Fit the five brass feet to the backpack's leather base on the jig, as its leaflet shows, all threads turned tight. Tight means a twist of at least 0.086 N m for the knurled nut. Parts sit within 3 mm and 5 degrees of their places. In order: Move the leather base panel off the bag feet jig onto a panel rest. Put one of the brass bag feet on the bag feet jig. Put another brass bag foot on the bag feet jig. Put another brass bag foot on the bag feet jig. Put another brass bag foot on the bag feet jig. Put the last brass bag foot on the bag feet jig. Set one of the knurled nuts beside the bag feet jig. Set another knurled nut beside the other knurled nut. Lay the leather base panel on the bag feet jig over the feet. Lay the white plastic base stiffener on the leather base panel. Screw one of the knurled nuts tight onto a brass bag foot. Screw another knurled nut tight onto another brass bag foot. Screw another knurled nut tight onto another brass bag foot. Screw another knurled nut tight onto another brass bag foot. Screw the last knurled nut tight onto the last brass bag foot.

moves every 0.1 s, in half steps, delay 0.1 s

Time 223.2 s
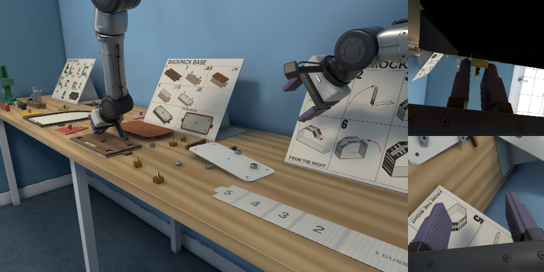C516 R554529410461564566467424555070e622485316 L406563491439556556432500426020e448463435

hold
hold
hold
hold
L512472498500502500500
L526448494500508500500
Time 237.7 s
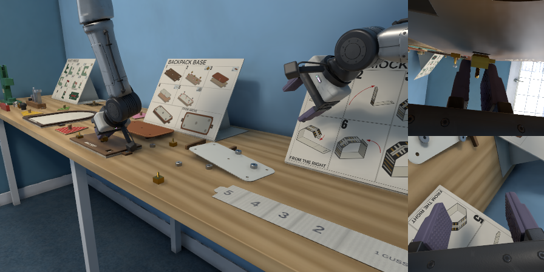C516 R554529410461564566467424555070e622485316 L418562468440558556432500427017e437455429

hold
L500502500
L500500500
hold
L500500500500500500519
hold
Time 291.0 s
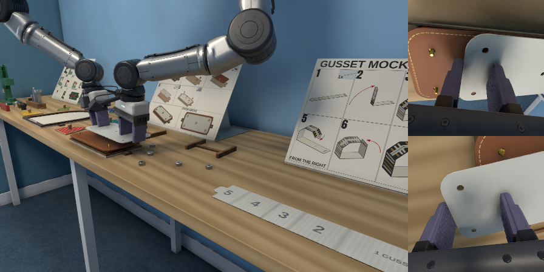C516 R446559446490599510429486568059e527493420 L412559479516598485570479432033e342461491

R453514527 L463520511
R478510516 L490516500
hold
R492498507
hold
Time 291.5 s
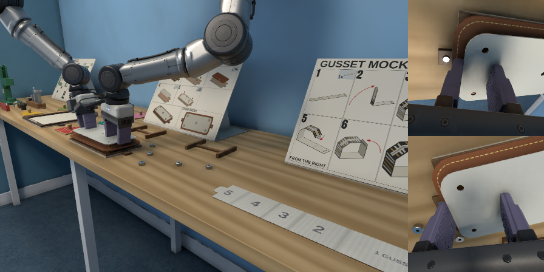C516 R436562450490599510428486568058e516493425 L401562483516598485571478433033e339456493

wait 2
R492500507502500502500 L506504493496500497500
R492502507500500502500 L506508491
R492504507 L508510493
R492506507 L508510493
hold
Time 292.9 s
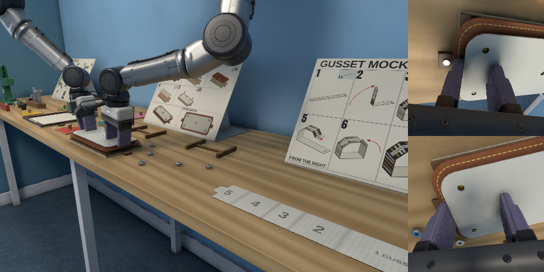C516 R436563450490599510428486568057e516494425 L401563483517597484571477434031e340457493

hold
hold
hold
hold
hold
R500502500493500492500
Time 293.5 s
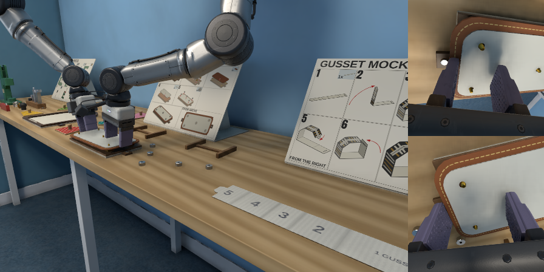C516 R437563450489599510428485568070e517493425 L401563483518597483571475434043e340456494

R500506498488500487500
R500508498487500485500
R502508498488500487500
R502504500493500492500
hold
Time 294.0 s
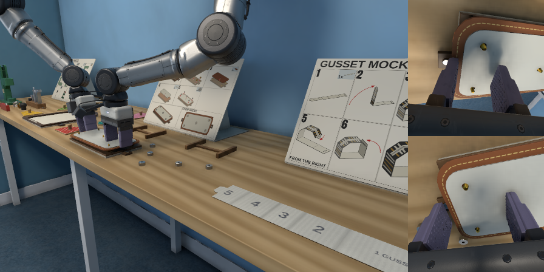C516 R437564449499600501427498568070e512493426 L401563483518597483571476434044e339456494

hold
R511470496505502505500 L498496502
R522440494512504513500e557502471 L498488502
R535434491519504518500 L500482498
R544444493524506523500 L502478500
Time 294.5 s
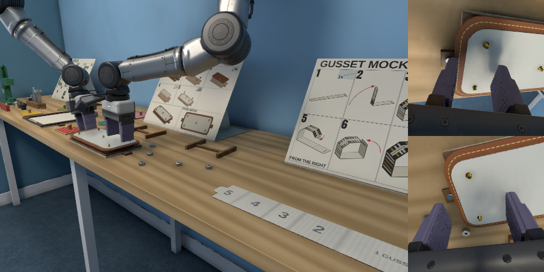C516 R439558449495600504428494569070e517493423 L400562483517597483571476434044e339455494

R547448491527506526500 L500476500
R549450490529506527500 L500474500
R547450489529506527500e596478471 L500470500
R549450490529506527500 L500470500
R551452492529506527500 L500472500
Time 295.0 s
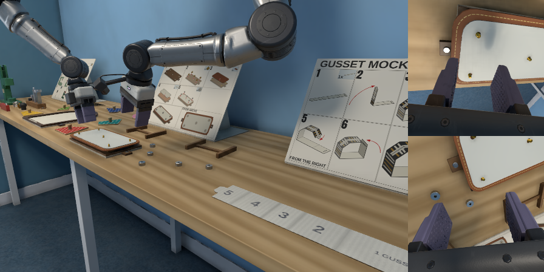C516 R452544446474592528437461567070e542489413 L401555483517597483571476434044e336451494

R555452489529506527500 L500474498
R562454486530506525500e591456474 L500476500
R569460484530506525500e590450478 L500480500
R571472482526506522500e581450482 L502484500
R565486483519504516500 L500490500
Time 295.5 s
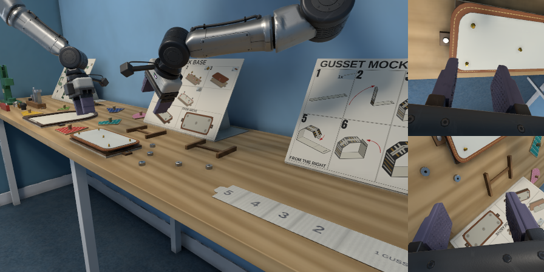C516 R468531443456573553453431556070e566479406 L401548483517597483571476434044e334447494

R539494490511502508500 L498494500
R513498497
R500500500
hold
L502500500
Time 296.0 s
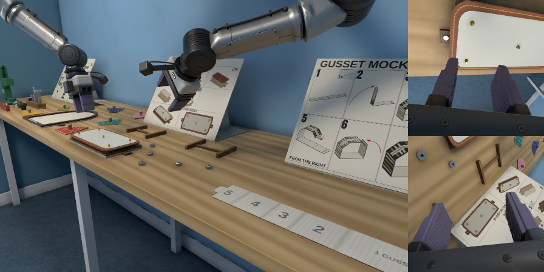C516 R477529441452564560460424550070e576472405 L400546483517597483571476434044e333445494

hold
B498498501
B495492504
B490483508
B484473512
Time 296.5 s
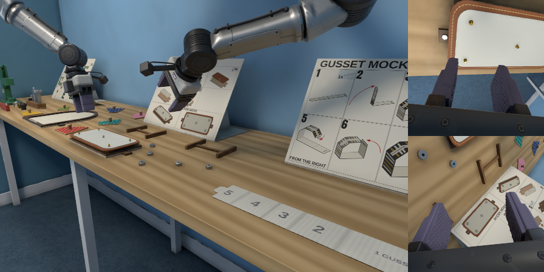C516 R477529440452564559460423550070e577472404 L401546482517597483571476434044e334445493

B478465516
B473459519
B470453522
B466449524
B463447526
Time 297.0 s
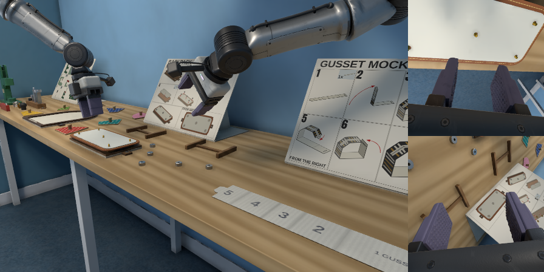C516 R495529425448564556457424548070e597472395 L416546461518597484575476439044e349445468

B461446526
B460448526
B460450525
B462454524
B464458522
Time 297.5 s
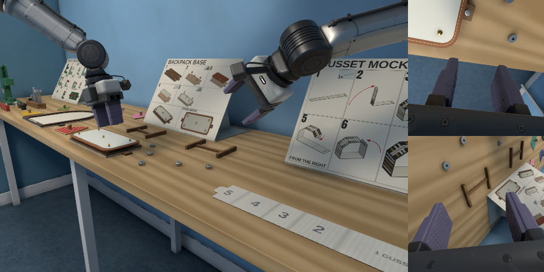C516 R523529401443565551452424543070e626472381 L440546429520597486581476446044e372446430

B468464519
B473471516
B479478513
B486485508
B493493504
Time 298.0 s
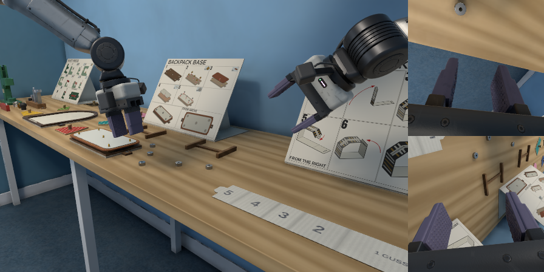C516 R542529384440565547449424540070e646472372 L458547407521597488584476452044e389446403

hold
hold
L499500502
hold
hold
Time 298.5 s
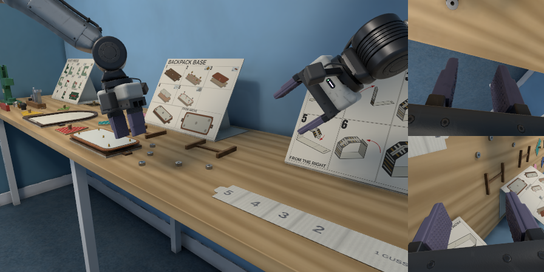C516 R543529383439564547449424539070e648472371 L459546406521597488585476453044e391446400

hold
hold
E512500
E538500
E572500
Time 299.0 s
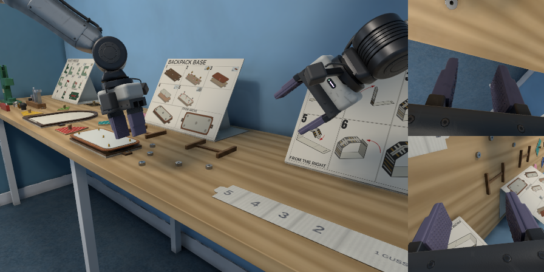C516 R543529383439565546449424539070e648472371 L459547405521597488585476453044e391446400

E600500
E614500
E608500
E584500
E550500
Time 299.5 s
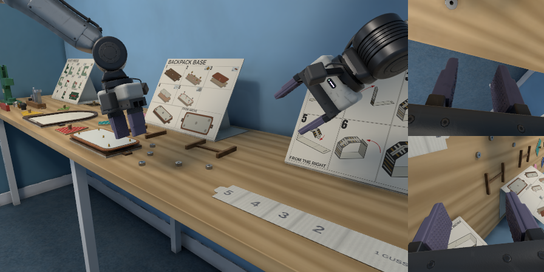C516 R543529383439565546449424539070e648472371 L459547405521597488585476453044e391446400

hold
hold
hold
hold
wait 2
L502504513501484502490
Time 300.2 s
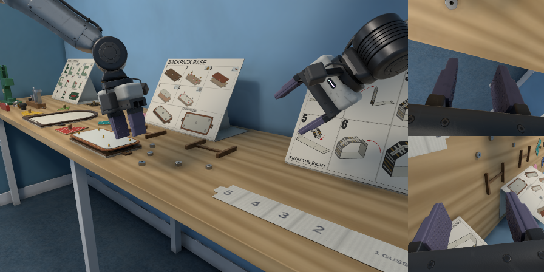C516 R543529383439565546449424539070e648472371 L459547405521597488585476453044e391446400

L504510527503466505500
L506514539504448509500
L505518547503436512500
L505520551502430513500
L504520554500430513500
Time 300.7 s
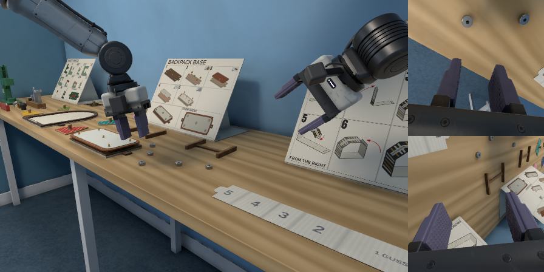C516 R543529383439565546449424539070e648472371 L460549413518598497597482486034e393450398

L505522556500430513500
L505524557497430512500
L508530563495430513500e537550507
L509534565494434512500
L509534560495448509500
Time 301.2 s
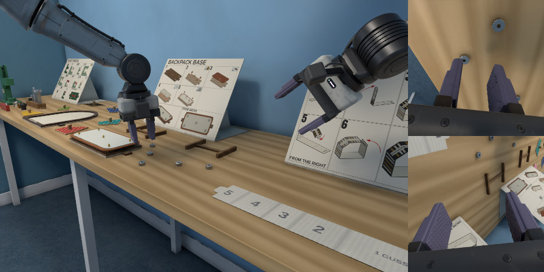C516 R543529383439565546449424539070e648472371 L461556429505600502586495550034e401462396

L506532548496464506500
L503518530499482503500
hold
L499500498500500500500
hold
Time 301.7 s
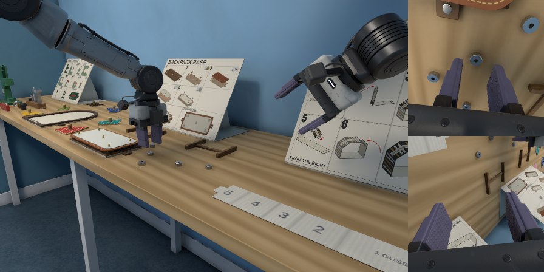C516 R543529383439565547449424539070e648472371 L462562439500600500568500573034e408470399

L500504500
L498516501
L499530503
L501536502
L501530502
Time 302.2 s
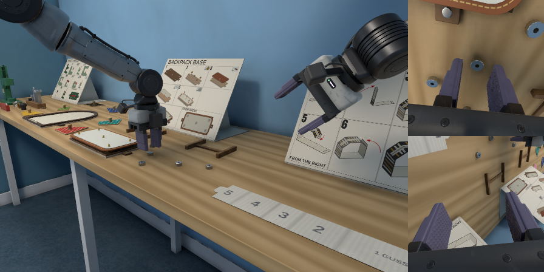C516 R543529383439565546449424539070e648472371 L462566440500600500568500573034e410472399

L498516501
hold
hold
L500500500500500500475
hold
hold
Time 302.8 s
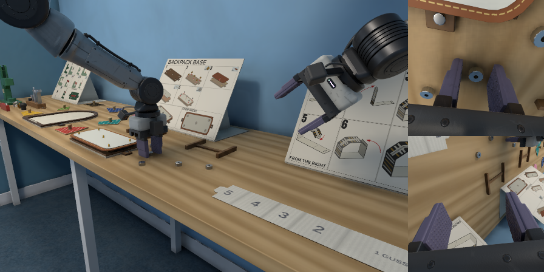C516 R543529383439565546449424539070e648472371 L462570440500600500568500573034e412473399

hold
hold
hold
hold
hold
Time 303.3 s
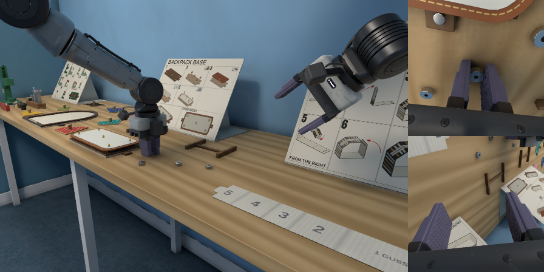C516 R543529383439565546449424539070e648472371 L462570440500600500568500573017e412473399

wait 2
L496470502
L490440507500496500500
L467438529500486500500e460462510
L446452550500476500500e462462518
L431470564500470500500e470468521
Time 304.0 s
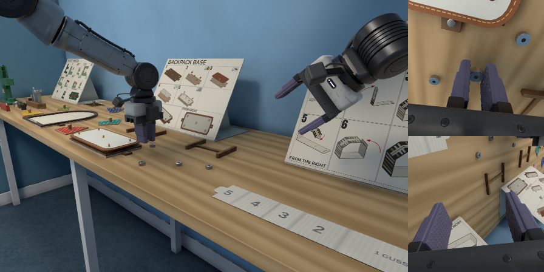C516 R543529383439565546449424539070e648472371 L457560444500600500563500578017e407468400

L426484567500466500500
L425492570500466500500
L424492572500466500500
L423492570500466500500
L422492569500466500500
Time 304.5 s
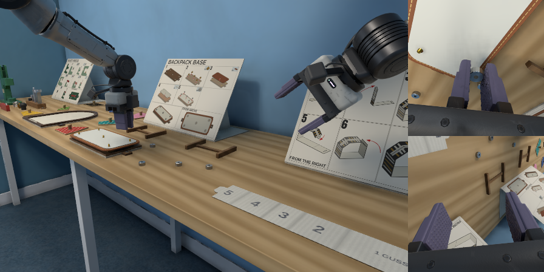C516 R543529383439565546449424539070e648472371 L437556463500600500536500593017e401462406

L425496570501468502500
L425498570501470502500
L425506570500472500500
L426512567502474499500
L438518556503482501500
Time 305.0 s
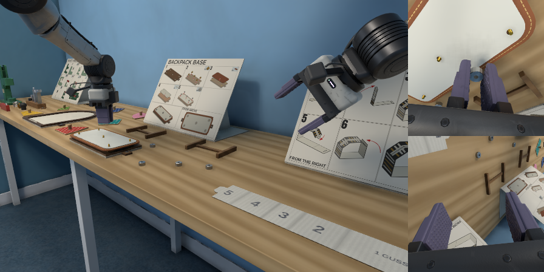C516 R543529383439564546449424539070e648472371 L416556481501600500507500600017e403463414

L452518543501488502500
L474512524
hold
hold
hold
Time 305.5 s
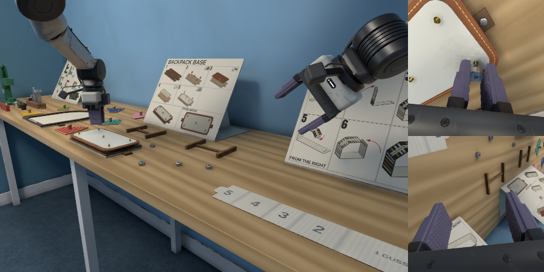C516 R543529383439565546449424539070e648472371 L407559489500600500499500600017e408466422

hold
hold
hold
L501510502
L502520504
L504520503
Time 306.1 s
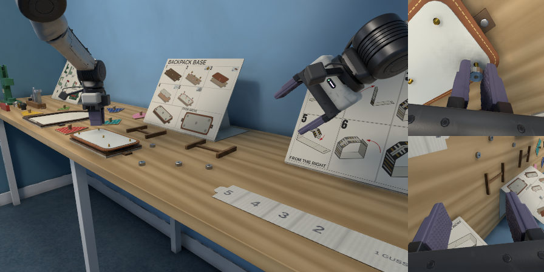C516 R543529383439564546449424539070e648472371 L407560489500600500500500600017e408467422

L500512500498498501500
L500508500
L500508500500500500500
L500506500
hold
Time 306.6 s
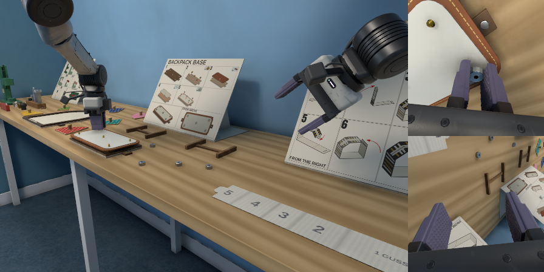C516 R543529383439565546449424539070e648472371 L408563489500600500499500600017e411469424

hold
L500502500500546500500e495490509
L500502500500592500500
L498502501500610500500
L498502501500612500500
L498502501500610500500
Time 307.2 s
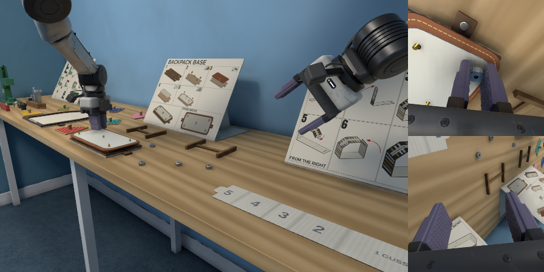C516 R543529383439565546449424539070e648472371 L408563489500600500551500586017e409466425

L498502501500602500510
L498502501500566500504
L499502498
L500504478
L502504459
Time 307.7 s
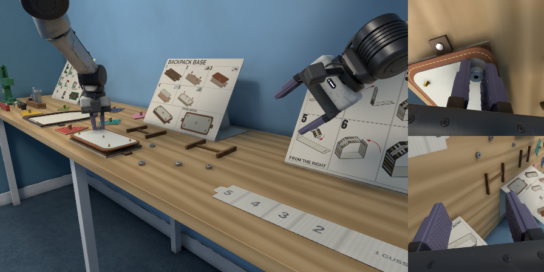C516 R543529383439564546449424539070e648472371 L407563489500600500595500532017e408465427

L515504471e485490483
L521502501
L504500549500500500500
L482498578
L474498557
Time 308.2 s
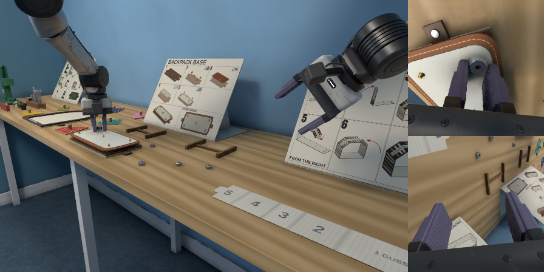C516 R543529383439565546449424539070e648472371 L409564487500600499595501533022e408464426

L477500511
L494502454
L517500425
L530502443
L528502489
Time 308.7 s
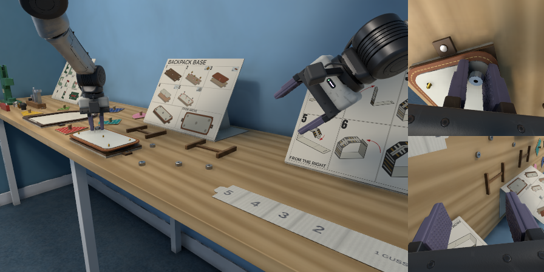C516 R543529383439564546449424539070e648472371 L407564487500600500595500532021e407464425

L506500548
L480500578
L474500557
L478498510
L494502452
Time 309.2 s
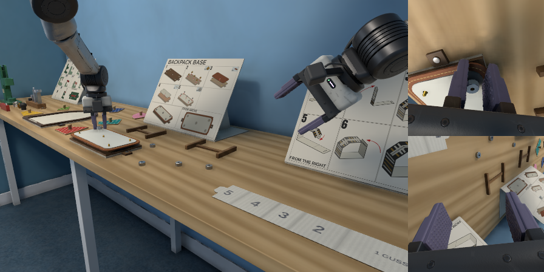C516 R543529383439564547449424539070e648472371 L406564495500600500595500532021e412466432

L516500423
L529502444
L526502490
L506500546
L482500578
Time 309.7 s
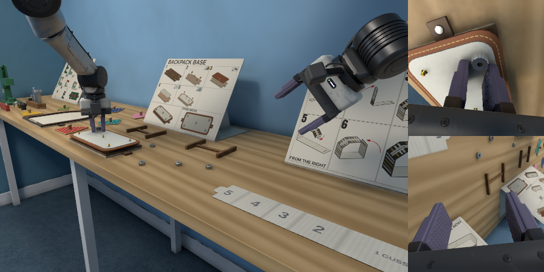C516 R543529383439565546449424539070e648472371 L410564485500600500595500532021e407464423

L472500558
L477500511
L495500453e471484467
L519500424
L529502444
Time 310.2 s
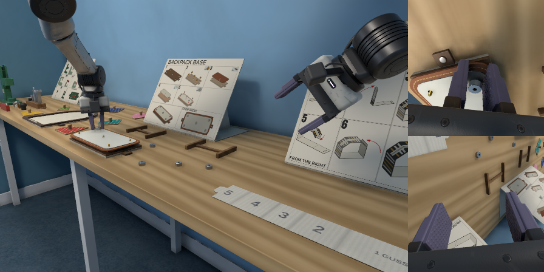C516 R543529383439564546449424539070e648472371 L406564491500600500595500532021e409465429

L525502488
L506500548
L482500578
L475498559
L476500514
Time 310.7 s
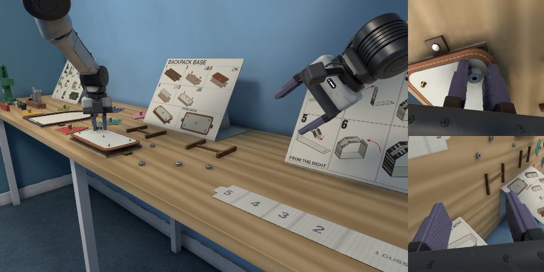C516 R543529383439565546449424539070e648472371 L408564492500600499595501533022e410465430

L487502473
L503500456
L509500467
hold
hold
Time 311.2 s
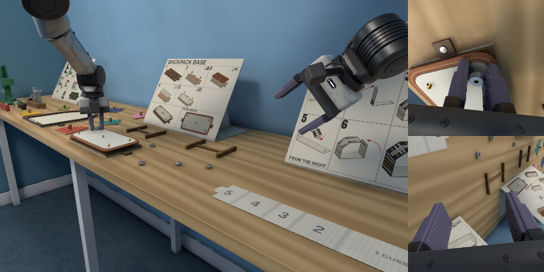C516 R543529383439565546449424539070e648472371 L406564489500600500595500532022e408464427

hold
L503500479
L511500463
L519502471
L522502500
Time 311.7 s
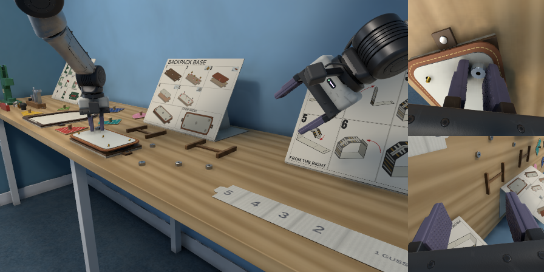C516 R543529383439564546449424539070e648472371 L408564485500600500595500532022e406464424

L506502548
L482500578
L475498559
L477500511
L495502453
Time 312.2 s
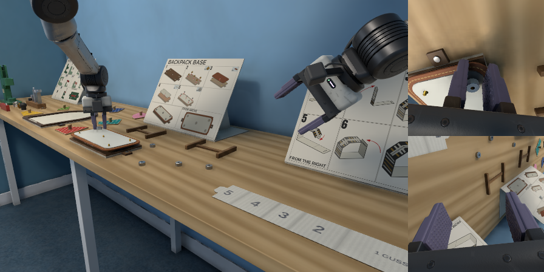C516 R543529383439564547449424539070e648472371 L406564495500600499595500532021e412466432

L518500422e455478439
L529500444
L524502491
L507500548
L484500577
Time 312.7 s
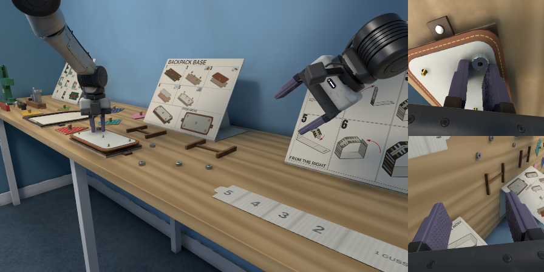C516 R543529383439565546449424539070e648472371 L410564485500600500595501532021e406464424

L473498560
L477498513
L495500453
L518502422
L529502444
